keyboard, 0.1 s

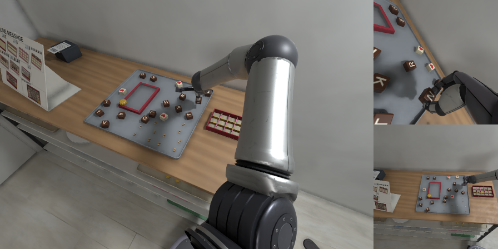R 55 558 598, 1 100 3, 17 -3 99, 15, tips 12 19 105, 13 55 105, 5 37 57, -8 34 51. Base. Head -46 52. Camera 1427, 0 78 62, 100 0 0

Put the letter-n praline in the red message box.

> d7 r4 s3 q3 x14
